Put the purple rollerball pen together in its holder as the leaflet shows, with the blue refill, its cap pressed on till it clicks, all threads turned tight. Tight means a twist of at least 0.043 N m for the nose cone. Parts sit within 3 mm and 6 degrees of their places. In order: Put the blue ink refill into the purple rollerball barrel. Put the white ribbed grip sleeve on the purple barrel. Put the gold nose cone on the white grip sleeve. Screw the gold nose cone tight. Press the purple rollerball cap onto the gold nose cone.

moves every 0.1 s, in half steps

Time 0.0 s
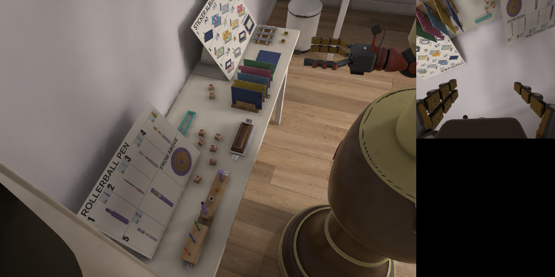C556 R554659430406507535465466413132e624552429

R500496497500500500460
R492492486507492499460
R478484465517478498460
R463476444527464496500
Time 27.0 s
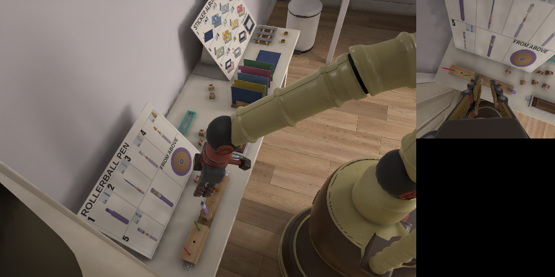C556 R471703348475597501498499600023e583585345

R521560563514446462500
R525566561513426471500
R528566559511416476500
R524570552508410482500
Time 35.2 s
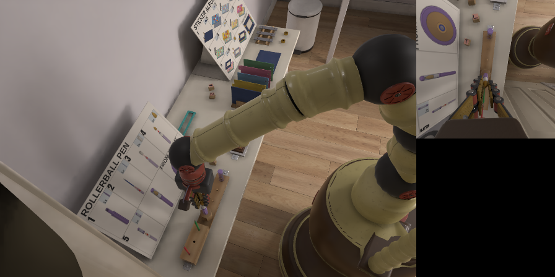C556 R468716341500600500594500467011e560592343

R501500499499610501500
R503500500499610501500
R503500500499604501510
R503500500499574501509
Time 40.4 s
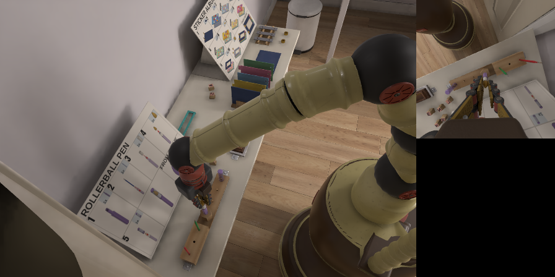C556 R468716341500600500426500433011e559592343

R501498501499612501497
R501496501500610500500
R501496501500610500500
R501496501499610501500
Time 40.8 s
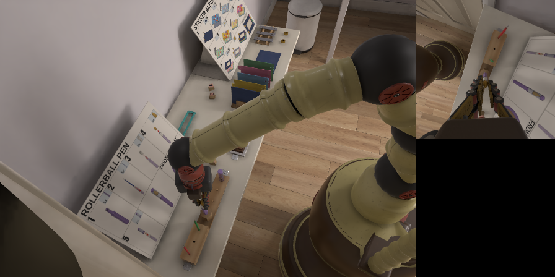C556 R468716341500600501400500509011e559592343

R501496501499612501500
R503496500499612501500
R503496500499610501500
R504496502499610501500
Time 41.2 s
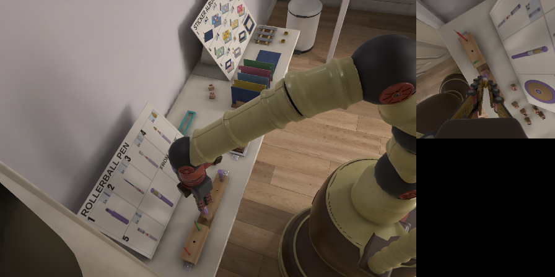C556 R468716341500600500438500579011e559592343

R504496502499612501500
R504496502499612501500
R503496500497610500500
R503496500497610500500
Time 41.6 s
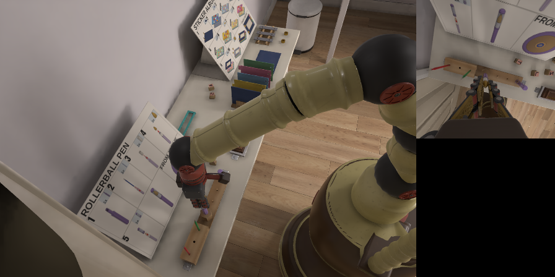C556 R468717341500600500516500599011e560592343

R503496500499612501500
R503496500500612500500
R504496499499610501500
R503498500499610501500
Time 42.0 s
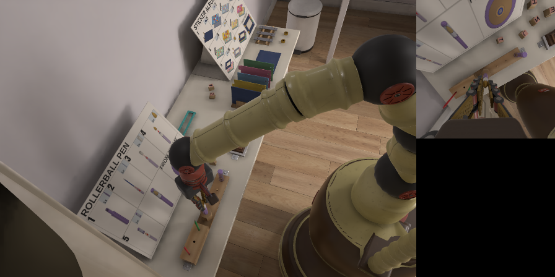C556 R469717341500600500583500556011e560592343

R503498500499612501500
R503498500497612500500
R503496500499610501500
R503496500499610501500
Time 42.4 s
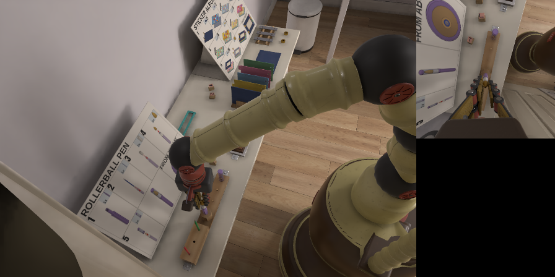C556 R469717341500600500597500477011e560592343

R503496497499610501500
R501496499499612501500
R501496499499612501500
R503498500499604501509
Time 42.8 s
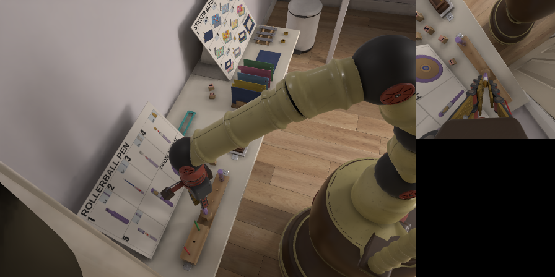C556 R468717341500600500550500413011e560592343

R503496500499572501500
R503496500500538500500
R503498500500514500500
R503498500
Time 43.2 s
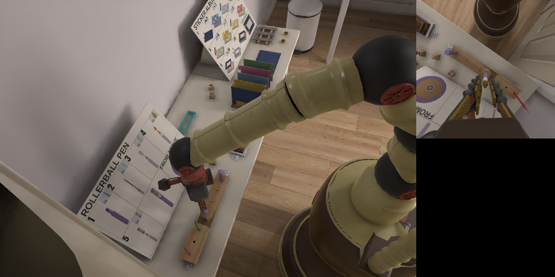C556 R468717340500600500526500403020e560593343

hold
hold
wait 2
R503496500500456500500
R503496500500410500500
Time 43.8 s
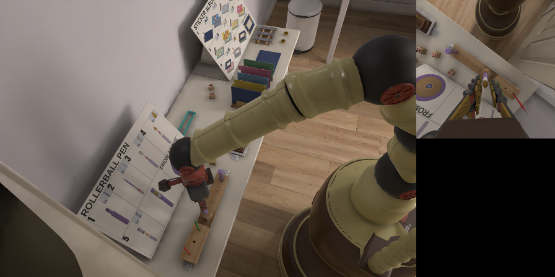C556 R468717340500600500537500407020e560593343

R503496503500390500500
R503498503501388501500
R504498502501388501500
R503496500501390499500
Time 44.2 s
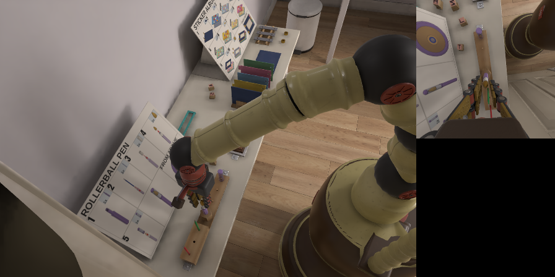C556 R469717341500600500593500464020e560593343

R501496501501390499500
R501496501500390500500
R504496502500390500500
R504496502501388501500
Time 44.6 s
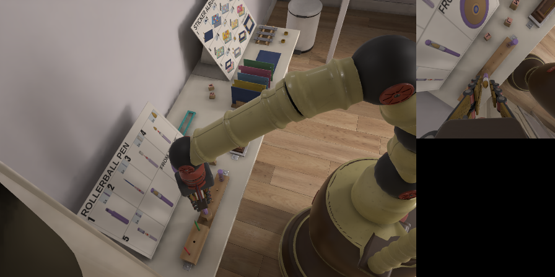C556 R469717341500600500590500543020e560593343

R501496501501388501500
R501496501500390500500
R501496501501390499500
R501496501503388500500
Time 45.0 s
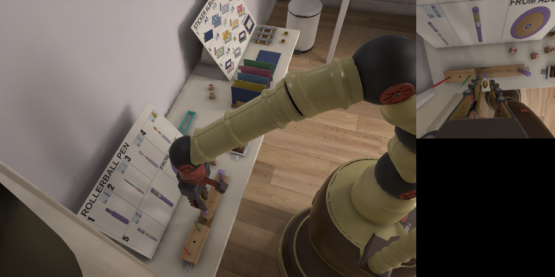C556 R468717341500600500530500595020e560593343

R500496500501388501500
R501496499500390500500
R503496500500390500500
R503496500501390501500
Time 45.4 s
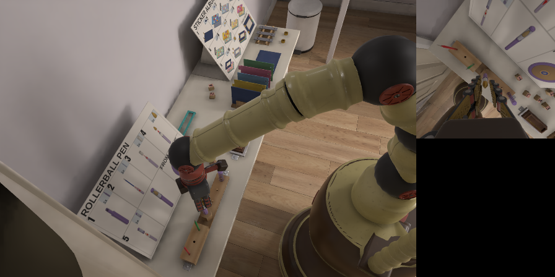C556 R468717341500600500450500587020e560593343

R503496500501390501500
R501496499503388500500
R500498500503388500500
R501498499500390500500
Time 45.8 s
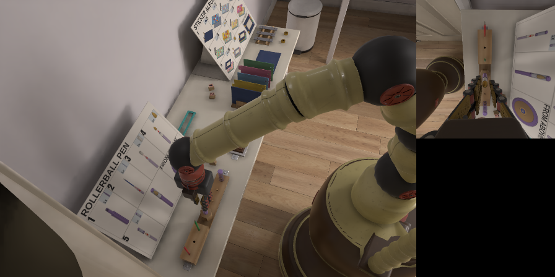C556 R468717341500600500403500522020e560593343

R503496500500390500500
R503496500501388501500
R504496499503388500500
R504496499501390499500
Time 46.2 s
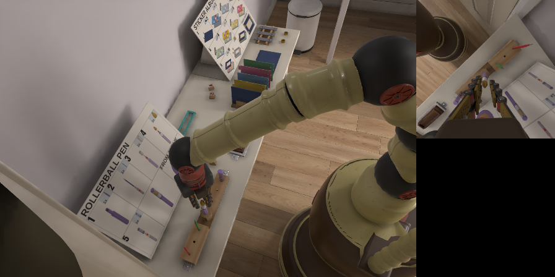C556 R468717341500600500417500444020e560593343

R503496500500390500500
R504498502500396500488
R506498500500426500500
R503496500500462500500
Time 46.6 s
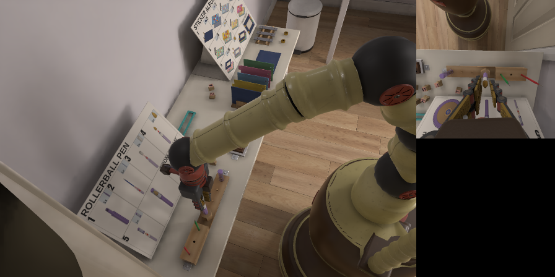C556 R468717341500600500474500404020e560593343

R503496500500486500500
Re489490500
Re489490500
Re489492500
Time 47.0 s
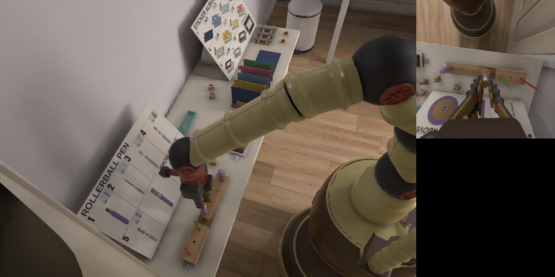C556 R468717340500600500480500402011e560593343

Re490494498
Re490494498
Re490494498
Re490494498
Re490494498
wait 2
R501496501499546501500
R501496501499592501500
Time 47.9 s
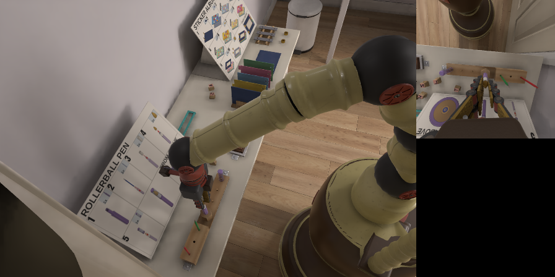C556 R468717341500600500468500405011e560593343

R501496501500610500500
R501496501500610500500
R501496501500610500500
R501496501499610501500
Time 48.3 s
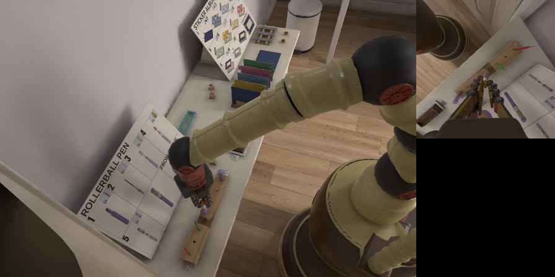C556 R468717341500600500409500459011e559593343

R503496500499612501500
R503496500499612501500
R501496501500610500500
R501496501500610500500
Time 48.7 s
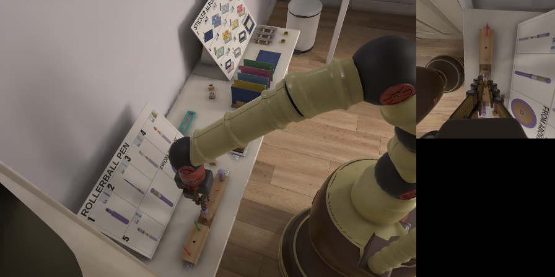C556 R468717341500600500408500538011e560593343

R503498503499612501500
R504498502499612501500
R504498502499610501500
R503496500499610501500
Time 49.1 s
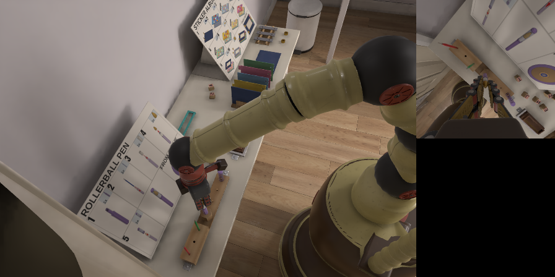C556 R468717341500600500465500594011e560593343

R503496500499612501500
R503496500499612501500
R503496500499610501500
R503496500499610501500
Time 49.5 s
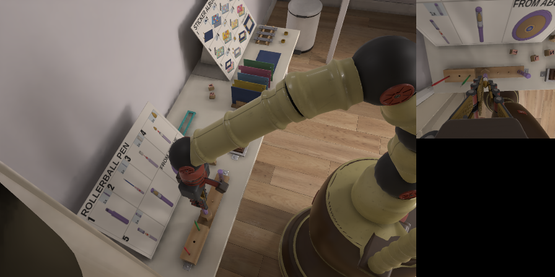C556 R468717341500600501545499589011e560593343

R503498500497612500500
R504498499497612500500
R504498499499610501500
R504498499499610501500
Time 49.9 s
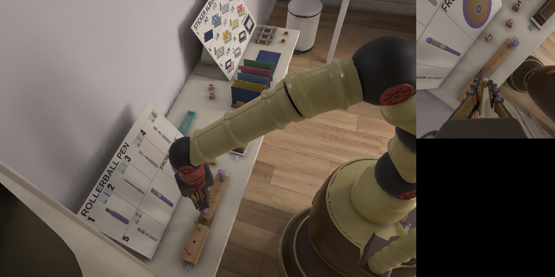C556 R468717341501600500596499528011e560593343

R503496500499612501500
R503496500499612501500
R501496499499610501500
R501496499499610501500
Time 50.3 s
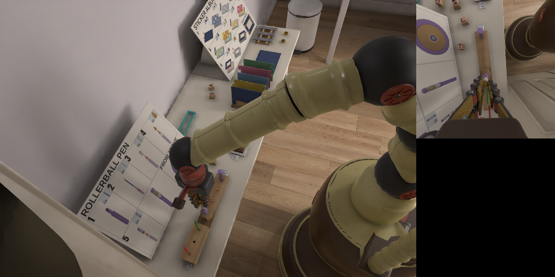C556 R469717341500600500586500449011e560593343

R501496499499610501500
R503498500499604501509
R503496500499574501500
R503496500500538500500
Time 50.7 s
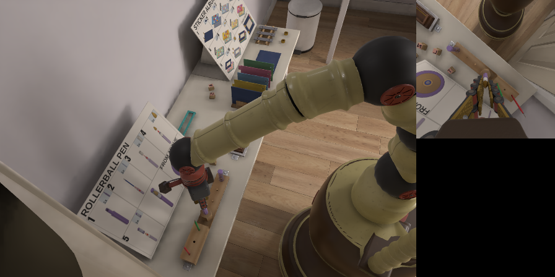C556 R469717341500600500532500405011e560593343

R503496500500514500500
hold
hold
R501498501
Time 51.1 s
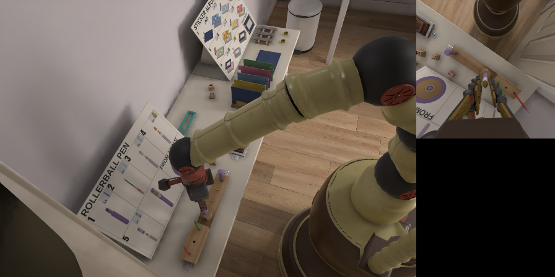C556 R469717341500600500526500403020e560593343

hold
hold
R503496500
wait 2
R503496500500454500500
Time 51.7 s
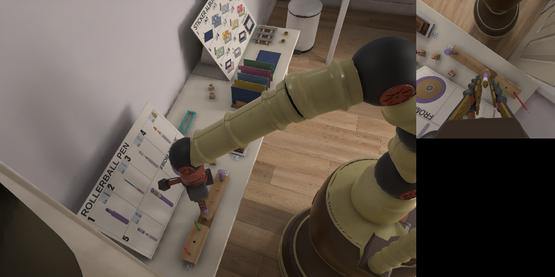C556 R468717341500600500526500403020e560593343

R503496500500408500500
R504496502501390501500
R504496502501390501500
R504496502500388500500
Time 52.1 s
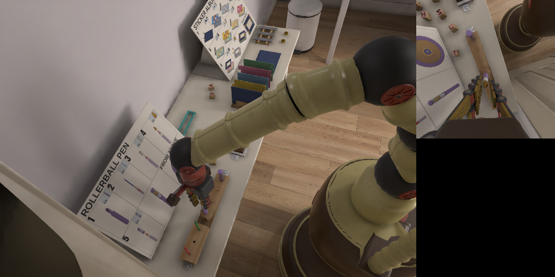C556 R469717341500600500584500446020e560593343

R501496501500388500500
R503496503501388499500
R503496503503388500500
R503496500501390501500
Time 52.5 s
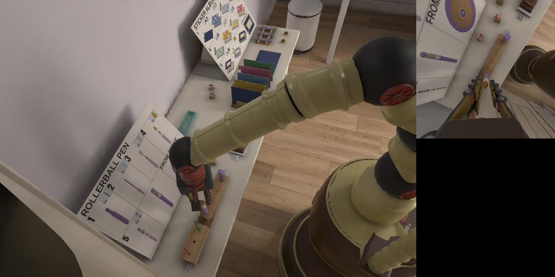C556 R469717341500600500597500525020e560593343

R503496500500390500500
R501496501501388499500
R501498501501388499500
R501498501500388500500
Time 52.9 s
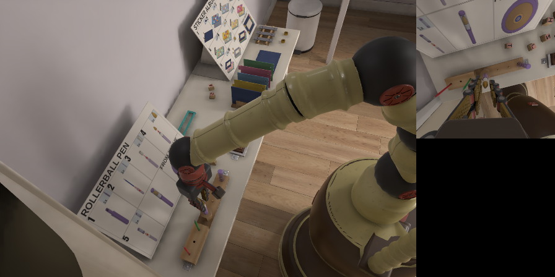C556 R468717341501600500547500588020e560593343

R501496501500388500500
R501494501501388501500
R501496499501388501500
R501496499500390500500
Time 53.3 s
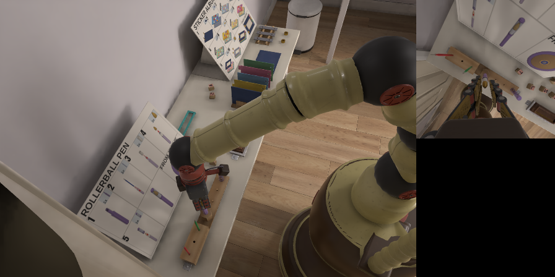C556 R468717341500600500467500594020e560593343

R503498500501390499500
R501498501501388501500
R501496499501388501500
R503494500501388501500
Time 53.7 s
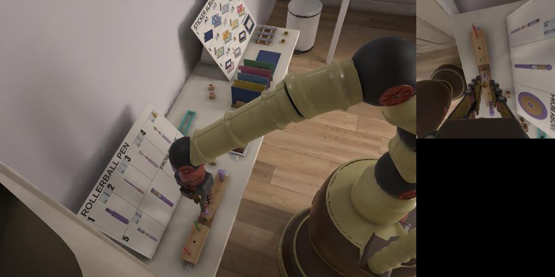C556 R468717341500600500408500540020e560593343

R503496500501388499500
R503498500501388499500
R501498499500396500488
R503496500501428501500
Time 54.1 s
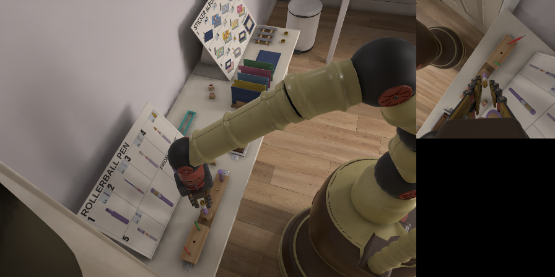C556 R468717341501600500408501461020e560594343

R503496500501462501500
R504496499500486500500
hold
hold
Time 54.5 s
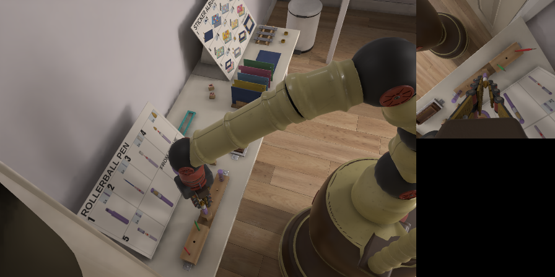C556 R468717341500600500416500446012e560594343

hold
hold
hold
R501496501499542501500
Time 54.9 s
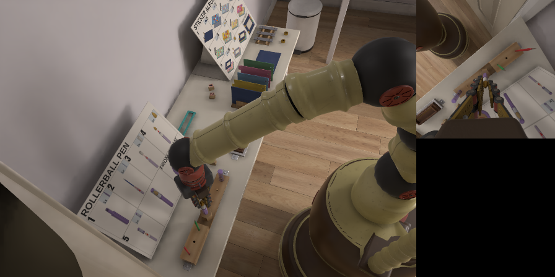C556 R468717341500600500416500446011e560594343

R501496501499584501500
R501496501499602501500
R501496501499604501500
R501496501499604501500
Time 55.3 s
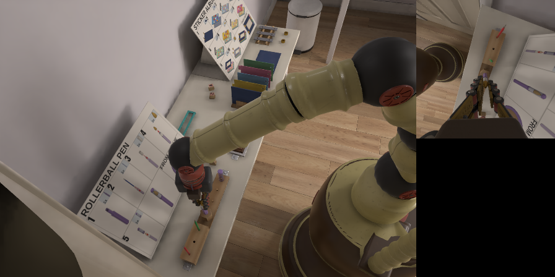C556 R468717341500600500401500512011e560594343

R503496500499604501500
R503496500500604500500
R504496502500604500500
R504496502499604501500
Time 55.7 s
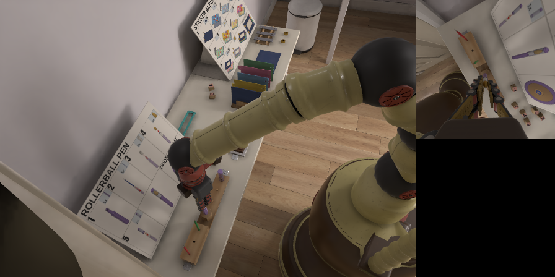C556 R468717341501600501437500577011e560594343

R504496502499604501500
R504496502499604501500
R503496500499604501500
R503496500499604501500
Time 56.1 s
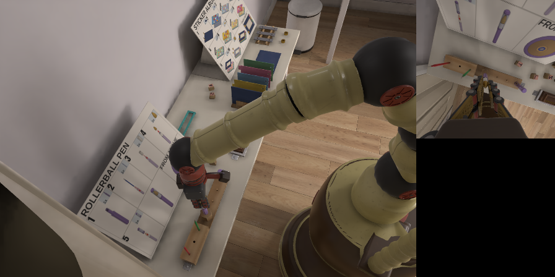C556 R468717341500600501509499600011e560594343

R503496500497604500500
R503496500499604501500
R503496500499604501500
R503496500499604501500
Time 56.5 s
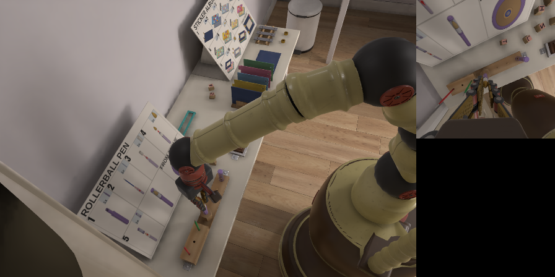C556 R469717341501600500576499566011e560594343

R503496500499604501500
R503496500499604501500
R503496500499604501500
R503496500499606501500
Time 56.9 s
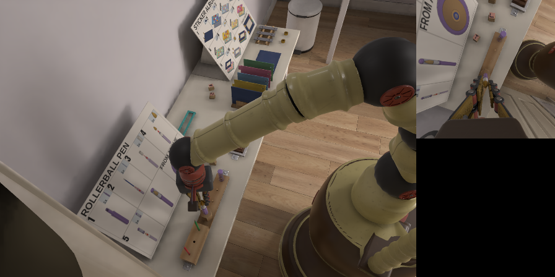C556 R469717341500600500600500495012e560594343

R503498500499606501500
R501498499499604501500
R501496499500604500500
R501496499500606500500
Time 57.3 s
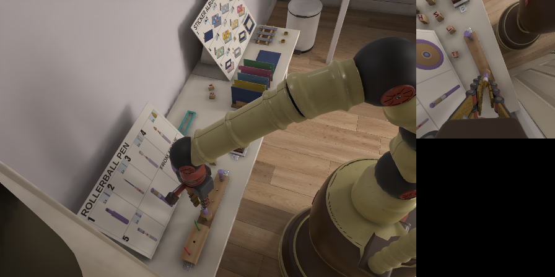C556 R469717341500600500568500427012e560594343

R501498499499596501516
R503498500499550501500
R503496500500504500500
R503496500500488500500
